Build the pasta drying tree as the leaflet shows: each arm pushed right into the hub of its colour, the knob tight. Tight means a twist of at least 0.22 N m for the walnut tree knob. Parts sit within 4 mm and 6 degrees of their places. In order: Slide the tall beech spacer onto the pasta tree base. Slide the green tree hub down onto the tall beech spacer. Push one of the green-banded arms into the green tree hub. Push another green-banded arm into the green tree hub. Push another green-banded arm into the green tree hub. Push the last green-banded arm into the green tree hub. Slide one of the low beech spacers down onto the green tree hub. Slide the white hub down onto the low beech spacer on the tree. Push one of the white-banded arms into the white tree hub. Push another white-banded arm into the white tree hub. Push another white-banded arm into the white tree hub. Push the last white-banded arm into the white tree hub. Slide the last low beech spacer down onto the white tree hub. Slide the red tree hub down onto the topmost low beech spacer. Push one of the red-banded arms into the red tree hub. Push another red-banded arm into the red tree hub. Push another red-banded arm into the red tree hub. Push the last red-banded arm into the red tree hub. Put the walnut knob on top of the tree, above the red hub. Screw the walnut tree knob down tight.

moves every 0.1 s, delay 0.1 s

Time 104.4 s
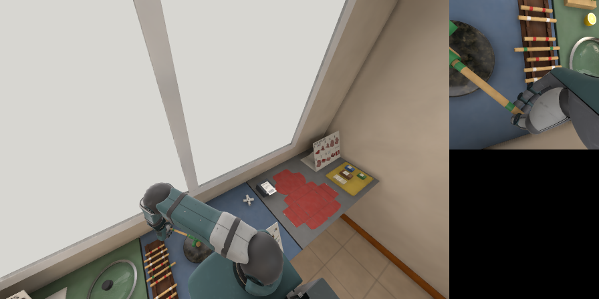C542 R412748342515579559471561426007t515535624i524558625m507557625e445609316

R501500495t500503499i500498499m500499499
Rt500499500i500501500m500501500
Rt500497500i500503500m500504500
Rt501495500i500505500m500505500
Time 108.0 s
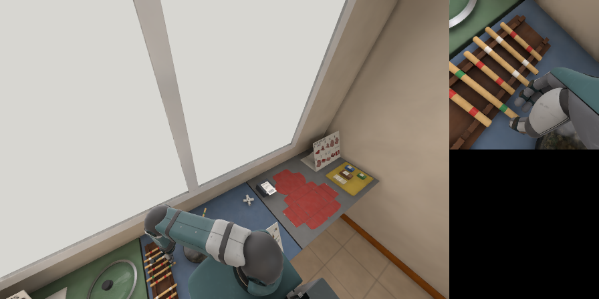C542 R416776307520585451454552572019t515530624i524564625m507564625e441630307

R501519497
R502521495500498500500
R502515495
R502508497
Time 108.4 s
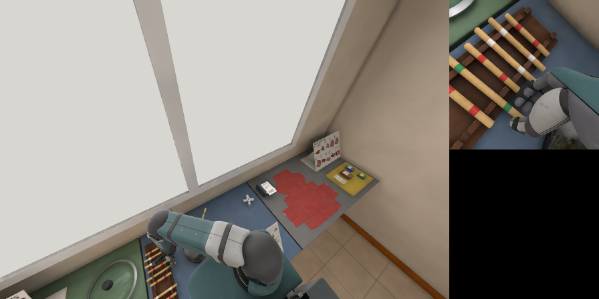C542 R417782306521585452453552571019t515530624i524564625m507564625e442636306

R501503499
hold
Rt500506500i500496500m500495500
hold
Rt500506500i500495500m500495500
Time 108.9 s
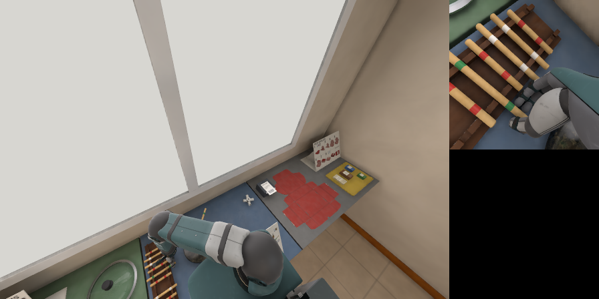C542 R417784305521585452453552571014t515533625i524562625m507561625e442638305

Rt500505500i500495500m500495500
Rt500501500i500499500m499500500
Rt500505498i499499499m499499499
R500499500t501509497i499497499m499497498
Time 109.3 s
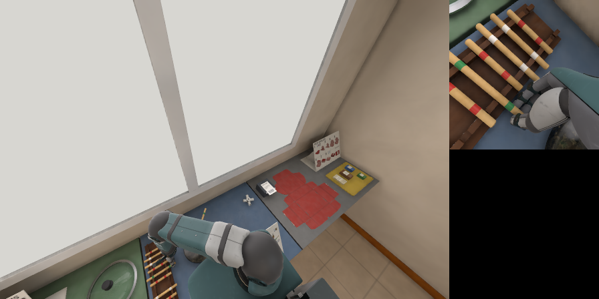C542 R417783305521585452453552571010t515535625i524559626m506559626e442638305

R500494500t501511496i499495498m500495498
R500488500
R500486500i499494498m500495498
R500488500
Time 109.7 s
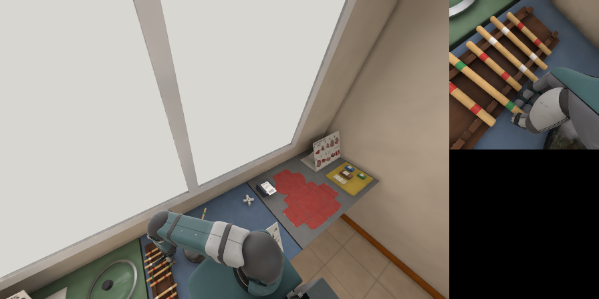C542 R417781305521585452453552571007t515537624i524559625m506559625e442636305

R500493500
hold
hold
hold
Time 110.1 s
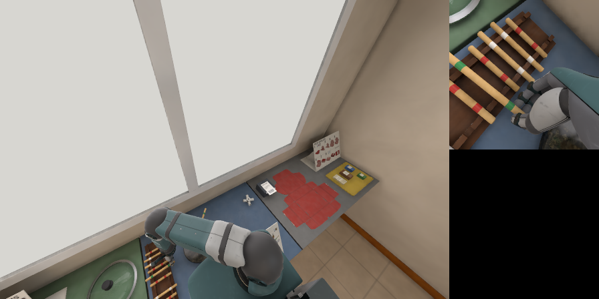C542 R417778305521585452453552571007t515536624i524559625m506558625e441633305

R502494496502487500500
R504489491503474499500
R504485488504465499500
R506485487504462499500
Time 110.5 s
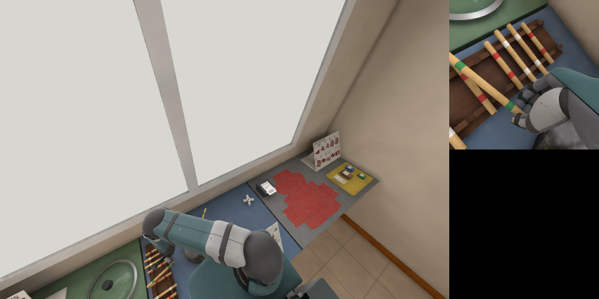C542 R419774303534586463433550555007t515536624i524559625m506558625e440628303

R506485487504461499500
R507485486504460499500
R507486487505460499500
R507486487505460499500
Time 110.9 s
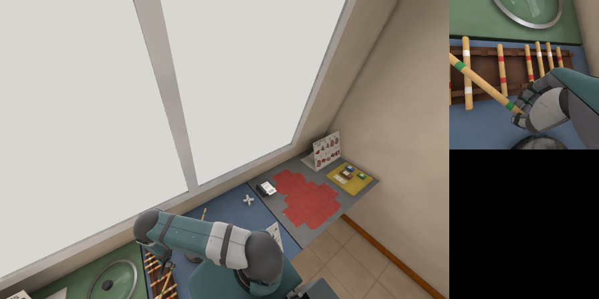C542 R422768299548588494414548514007t515536624i524559625m506558625e438621298

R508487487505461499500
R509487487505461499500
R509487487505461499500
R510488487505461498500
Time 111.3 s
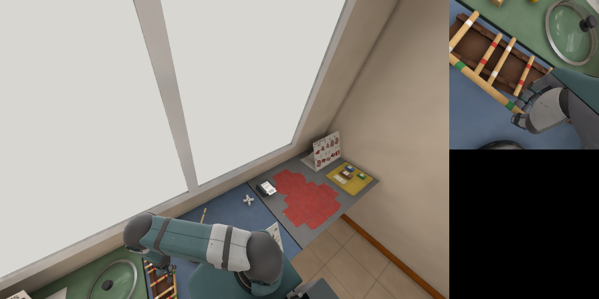C542 R425764295545587523417549474007t515536624i524559625m506558625e436617293

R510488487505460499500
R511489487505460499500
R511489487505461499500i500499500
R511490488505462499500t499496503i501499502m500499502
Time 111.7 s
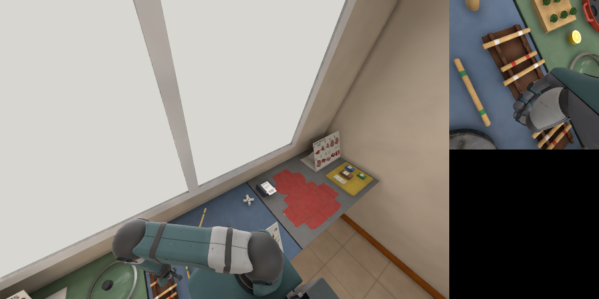C542 R429758291521583551448554434000t516544622i523555624m506554623e435610284

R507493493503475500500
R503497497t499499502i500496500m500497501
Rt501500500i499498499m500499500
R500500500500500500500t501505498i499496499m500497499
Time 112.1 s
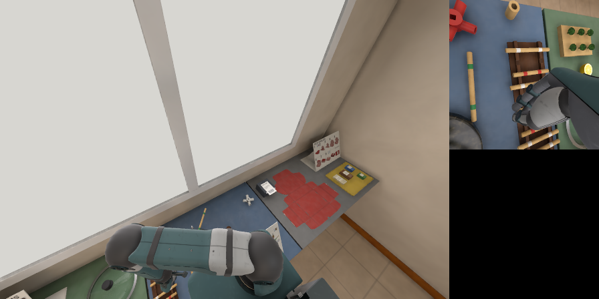C542 R430756289509582557464556425000t515541624i524552625m506552625e435608282

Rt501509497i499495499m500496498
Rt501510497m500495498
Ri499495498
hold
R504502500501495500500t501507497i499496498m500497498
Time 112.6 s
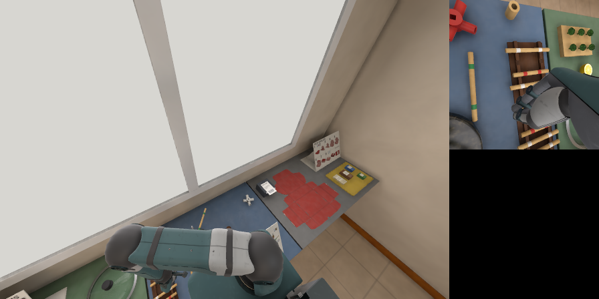C542 R430756289509582557464556425000t515543624i524551625m506551625e435608282

R511507498502484498500t500500499i500502500m500503500
R519512496503474497500t500490500i500509500m500510500
R524515495504467497500t500487501i500511501m500512501
R525516496504464497500i500510500
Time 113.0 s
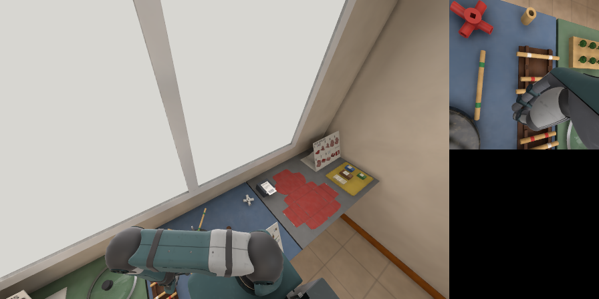C542 R435759288496580560486559421003t515539623i524556625m507557625e435613279

R526516496503464497500
R527516496503464496500
R526516497503464496500
R526517497502463497500
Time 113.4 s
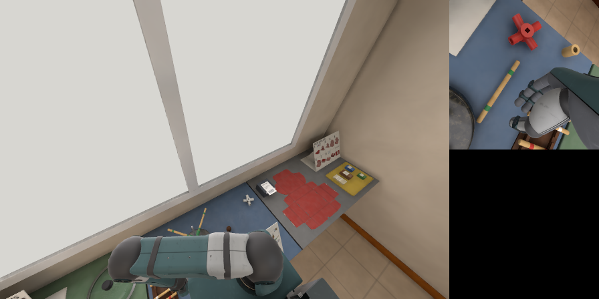C542 R444766286469578555529562428018t515530624i524563625m507564626e435621276

R526517498502463497500
R526517498502464496500
R525516498501466496500
R521517498501471497500
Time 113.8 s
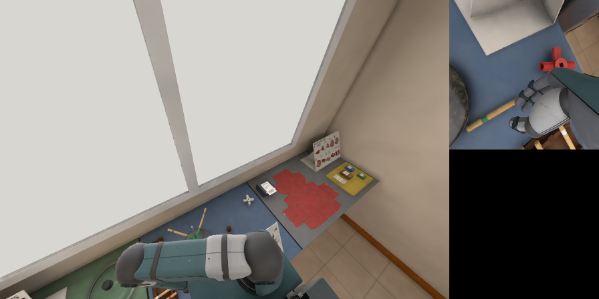C542 R454773284449579535564562454018t516530624i524564625m507564626e436630276

R513518499500482498500
R506518500500491499500
R502517500
R501513500
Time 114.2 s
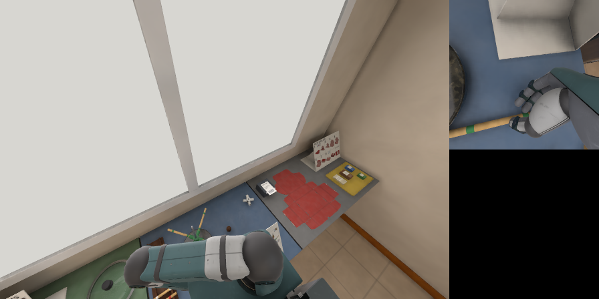C542 R459781283444580522575560471018t516530624i524564625m507564626e438638276

R500507500
hold
hold
hold
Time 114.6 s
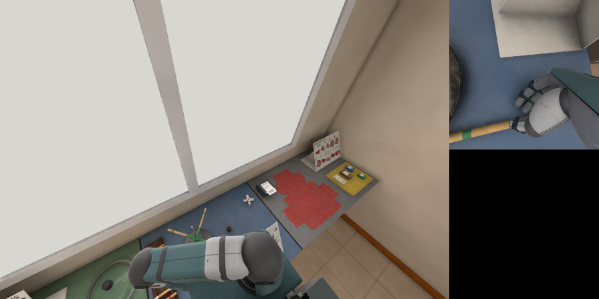C542 R459783283444580522574560471018t516530624i524564625m507564626e438640276

R497499498
R494499496
R492500495500502500500
R492500496500504501500
R492500496500506501500
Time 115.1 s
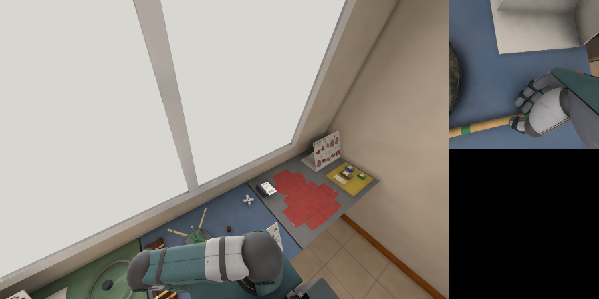C542 R456783282445580523574560469018t516530624i524564625m507564626e438639274

R493500495500508500500
R493500495500509500500
R492499496500508500500
R492500496500508500500
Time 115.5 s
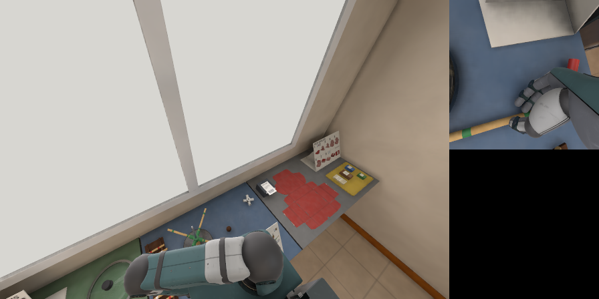C542 R453783280447580529570561461018t516530624i524564625m507564626e438638271

R492500496500508500500
R492500496500508500500
R491500497500509500500
R491500497500509500500
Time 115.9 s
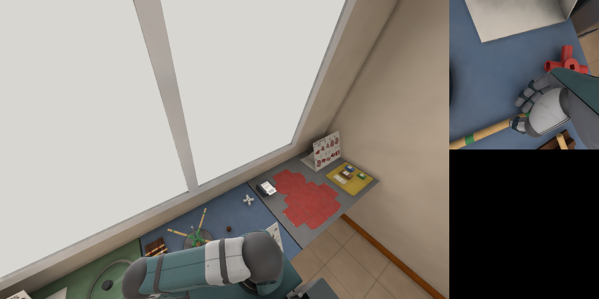C542 R450783279451580535565560454018t516530624i524564625m507564626e438637269

R491500497500508500500
R491499497500508500500
R491499498500508500500
R492500498500508500500
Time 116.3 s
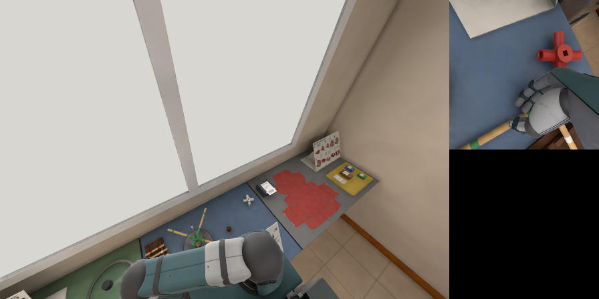C542 R446783278456580541559560446018t516530624i524564625m507564626e438636268

R492500498500507500500
R495500499500505500500
hold
hold
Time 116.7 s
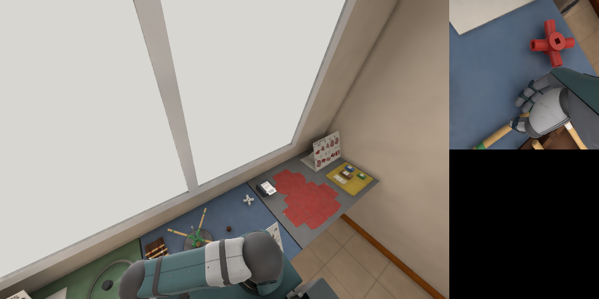C542 R444783277459580544554560441018t516530624i524564625m507564626e438636268

hold
hold
hold
R500500500
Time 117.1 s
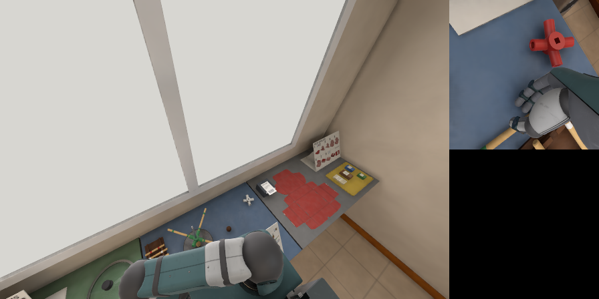C542 R444783277459580544554560441018t516530624i524564625m507564626e438636268

hold
R501497500
R503489501
R502481503500503501500
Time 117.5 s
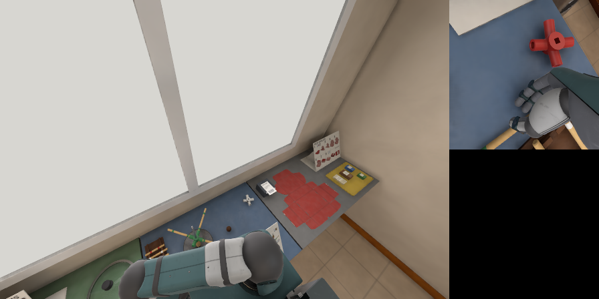C542 R444782277459580544554560441018t516530624i524564625m507564626e437635268

R498479505499512506500
R494482507498522510500
R490489509496530514500
R487493511494535516500
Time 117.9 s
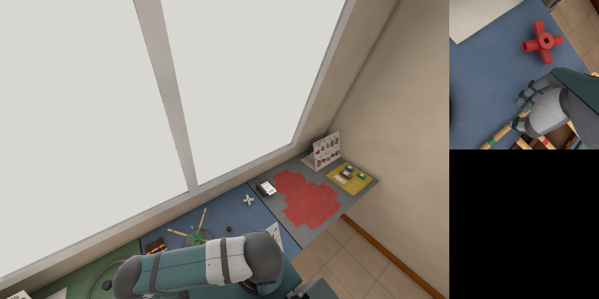C542 R443774280462577551534563430018t516530624i524564625m507564626e436628271

R487497512492536517500
R487499513491536518500
R487501513489536518500
R487502513488535518500
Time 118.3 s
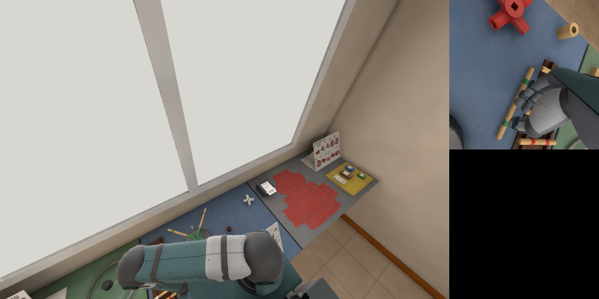C542 R438773285473575560479556420018t516530624i524564625m507564626e436631278

R487504513486534518500
R487505513485533519500
R488508514484533520500
R489509514483530519500
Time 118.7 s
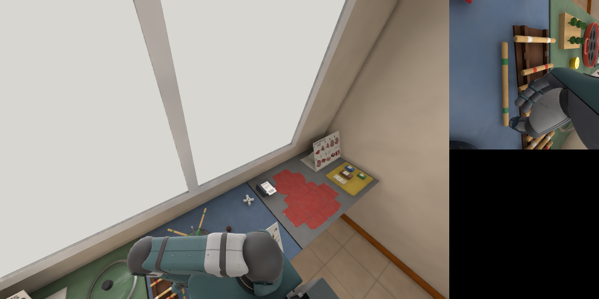C542 R433775290482581555430529434018t516530624i524564625m507564626e438638285

R491509512485525517500
R493508509488518513500
R496505505494510507500
R499502502498503503500
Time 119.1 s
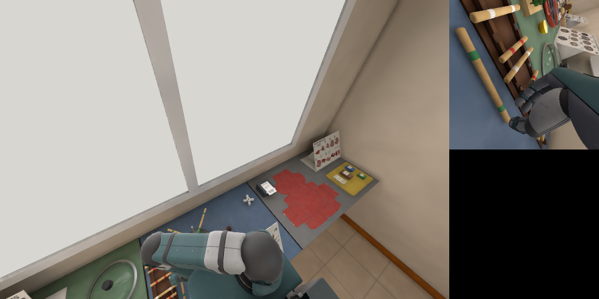C542 R429779294481587545409501458018t516530624i524564625m507564626e441646290

hold
hold
R500507500
R499514500
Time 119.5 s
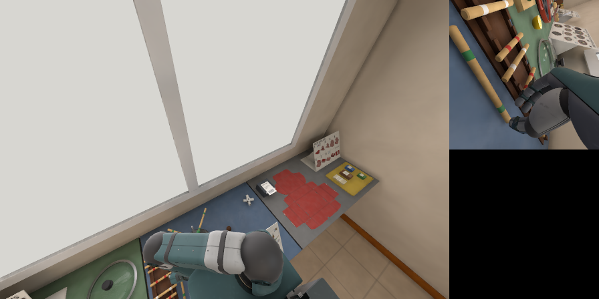C542 R429779295480587545409500459018t516530624i524564625m507564626e441646290

R499516500
R500512500
R500506500
hold
